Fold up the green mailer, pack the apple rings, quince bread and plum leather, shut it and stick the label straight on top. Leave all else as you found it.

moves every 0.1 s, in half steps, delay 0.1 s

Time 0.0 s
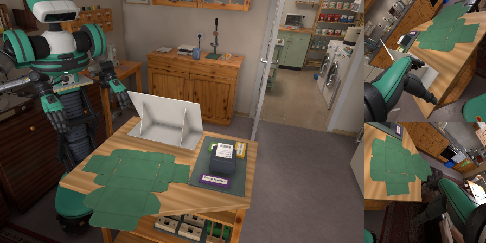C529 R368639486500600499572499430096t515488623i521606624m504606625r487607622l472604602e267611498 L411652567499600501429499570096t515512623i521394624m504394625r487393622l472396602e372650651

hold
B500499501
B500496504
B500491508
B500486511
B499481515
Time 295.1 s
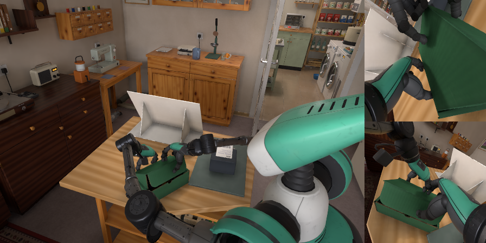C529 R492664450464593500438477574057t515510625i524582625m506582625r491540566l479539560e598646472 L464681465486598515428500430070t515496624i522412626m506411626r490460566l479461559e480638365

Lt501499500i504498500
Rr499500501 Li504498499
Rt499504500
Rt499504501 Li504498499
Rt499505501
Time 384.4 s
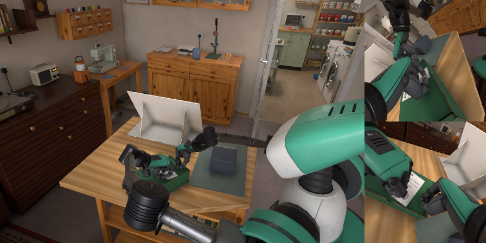C529 R503674461482597485432499574000t513539622i523548625m504547623r490541560l478540555e609651469 L488676444521597513418525449000t518461607i519450608m506455563r490457556l478458551e482616352

L496494499
hold
hold
Rm499504503
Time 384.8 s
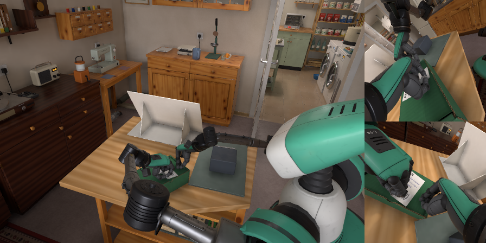C529 R503674461482597485432499574000t513539622i523548625m504547623r490541560l478540555e609651469 L488675444521597513418525449000t518461607i519450609m506455563r490457556l478458551e482615352

L497498500
Le503486503
R501514499
R501510499 L497500500
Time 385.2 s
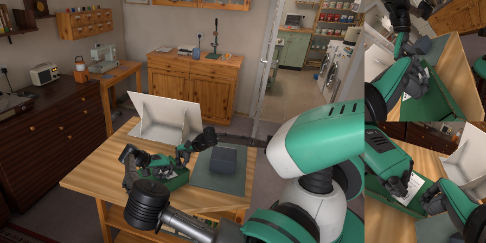C529 R503674461482597485432499574000t513539622i523548625m504547623r490541560l478540555e609651469 L488675444521597513418525449000t518461607i519450609m506455563r490457556l478458551e483614353

R503504497 L497504500
R503496497 L499506499
R500490494501502499500 L500508500
R498484487504502496500t500506498i499498499m500499500 L503508500
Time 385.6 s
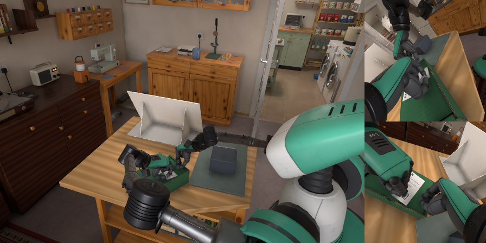C529 R503673460483597484433500574000t513539621i523548625m504550625r490541560l478540555e609651469 L488676443521597513418525448000t518461607i519450608m506455563r490457556l478458551e483615353

R496488475508500491500t502518492i498492496m500492496
R493496466511500488500t504528485i496487493m500486492r500500499l501501499 L503506500
R492504468511500488500t500490502i502505502m502503502r500499506l501499505 L503506500
R493510472510500490500t500490503
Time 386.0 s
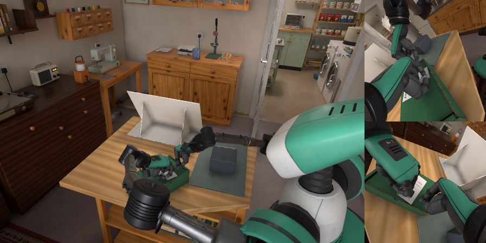C529 R502671455489599490433499574000t513545620i523543623m507550625r490541560l479540554e603649468 L488677444521597513418525448000t518461607i519450608m506455563r490457556l478458551e483615353

R497514483t499490502i501506502
R500518494t500496501m499501500
R500520500t501498501
R501520501
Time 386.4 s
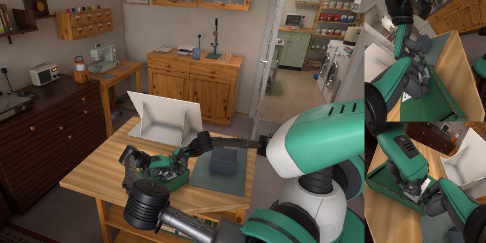C529 R501674453492599494433499574000t512535622i523548625m505551626r490540566l479539559e599649467 L488677444521597513418525449000t518461607i519450608m506455563r490457556l478458551e483615353

R501520499t501500501m501500500
Rt501501501
R503518497 L500502500
Rt501502501
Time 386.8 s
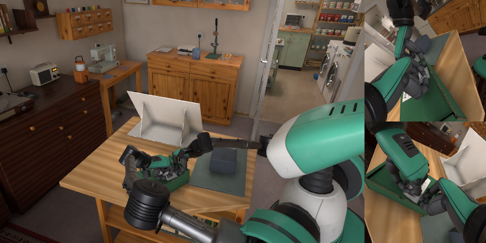C529 R501675453491599494433499574000t513535623i523547625m506549624r490540566l479539559e600650467 L488677443521597513418525449000t518461607i519450608m506455563r490457556l478458551e483615353

Rt501503500
Rt501504500
Rt502505500
R501518499
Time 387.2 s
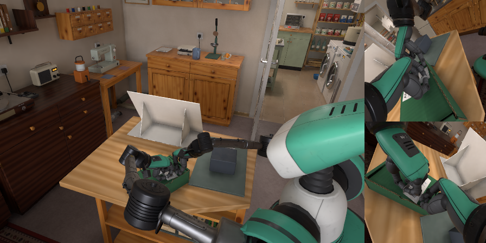C529 R501674453491599494433499574000t514536624i523548625m506549624r490540566l479539559e600650467 L488677443521597513418525449000t518461607i519450608m506455563r490457556l478458551e483615353

R501520499t501506500
R501522499t501503499i500502500
R500526500t503515495i499496498m500496498r500500498l500500499 L500502500
R500528500t504527488i497491495m499490494r500500497l500500497
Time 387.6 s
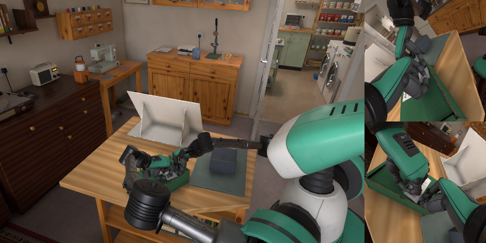C529 R501674453491599494433499574000t514537625i523547625m506550624r490540566l479539559e600650467 L488677443521597513418525449000t518461607i519450608m506455563r490457556l478458551e483615353

R500530500t506535482i496488493m499486492 L499500501
Rt506533483i497490494m500488493r500500497l501501497 L499500501
R497504503500500500500m501490494r500500497l501501497 L497506503
Rr500500497 L499508501
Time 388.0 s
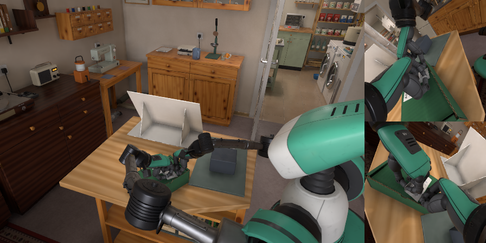C529 R502675452492599493433499574000t513542623i522546624m505547623r490540562l479540556e600650467 L488676443520597514418524448000t517461607i519450608m506455563r490457556l478458551e483615353

Rt506530485r500500497l500500498
R500504500t506529485r500500497l500500498
Rl500500498
Rr500501498l500501498
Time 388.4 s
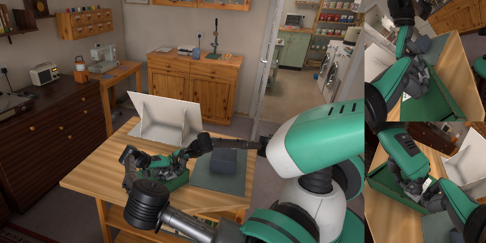C529 R501675452491599493433499574000t513543623i521548624m505547623r490540559l479540553e600650467 L488677444521597513418525448000t518461607i519450608m506455563r490457556l478458551e483615353

Rt505526486i499488494m499490494r500501498
Rt504522489i499490495m500492496r499501497l500501498
R500506500t505529484i499486493m498489493r499501498l500501499 L501502499
R500508500m497489494
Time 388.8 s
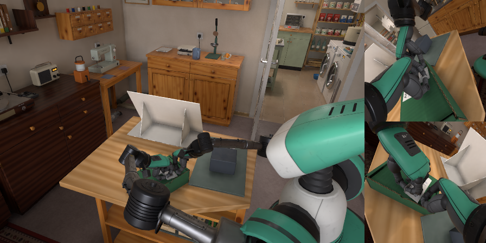C529 R501675452491599493433499574000t514542623i521548624m507547623r490541556l478541551e600650467 L488676444521597513418525449000t518461607i519450608m506455563r490457556l478458551e483615353

R501510499t505530485r500502500
R501512499i495488494 L500502500499500499500t502482488i504517485
R501516499 L500502500496500499500
L499502501493500496500
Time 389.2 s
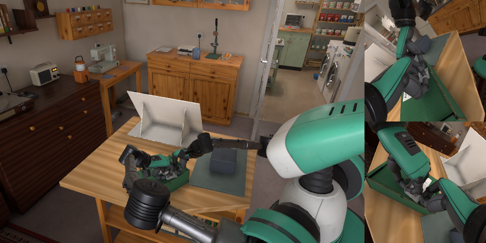C529 R501675452491599494433499574000t516544623i524547624m507547623r490543556l478542550e600651467 L488676444521597513418525448000t518461607i519450608m506455563r490457556l478458551e483615353

L499502501487500493500
R501518501 L497502503484500491500
L497502506484500491500
L497502506486500492500
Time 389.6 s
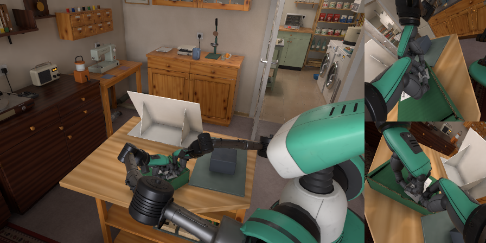C529 R501675452490599494433498574000t516544623i524548624m507547623r490543556l478542550e600651467 L488676443526596504419524446000t517461606i519450608m506455563r490457556l478458551e485616357

L497502506486500492500
L496500507486500492500
L496502507487500491500
L499502504488500492500
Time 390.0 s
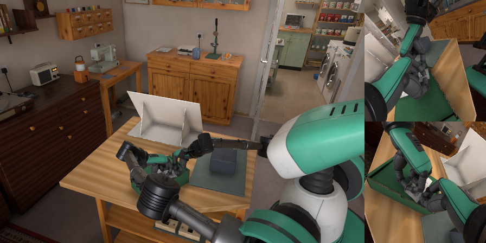C529 R501675452490599494433498574000t516544623i524548624m507547623r490543556l478542550e600651467 L488676444532595495421523444000t517461606i519450608m506455563r490457556l478458551e488620364

hold
L499502501496502499500
hold
hold
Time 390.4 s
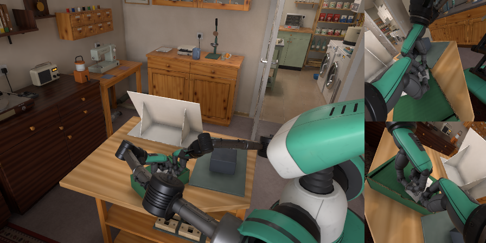C529 R501675452490599494433498574000t516544623i524548624m507547623r490543556l478542550e600651467 L488675444534593490421523443000t517461606i519450608m506455563r490457556l478458551e492623368

hold
hold
hold
L497504503
